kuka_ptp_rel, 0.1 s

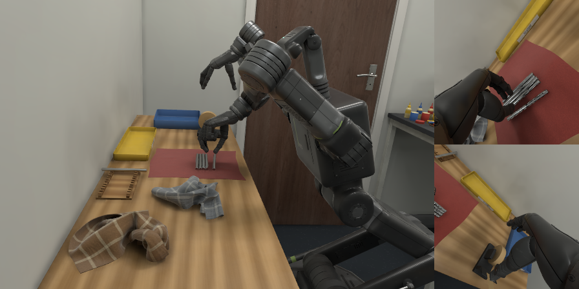R joints 150 54 -78 123 -82 109 -117, 413 -226 1023, 0 -17 -98, 100 0 0, 96, tips 15 -12 123, 21 106 124, 4 106 125, -13 107 122, -28 104 102. L joints 147 11 -105 125 76 -85 103, 448 0 853, 16 20 -97, -98 13 -13, 15, tips 15 -32 124, 24 -62 125, 6 -62 125, -10 -40 66, -21 -39 60. Torso joints 98. Base. Camera 539 1079 1231, -10 -94 -32, -100 8 6

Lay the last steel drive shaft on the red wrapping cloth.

L: PTP_REL {A1 -0.86, A2 2.37, A3 -0.55, A4 -0.50, A5 -2.22, A6 3.04, A7 -4.99}
L: GRIP(14.2)
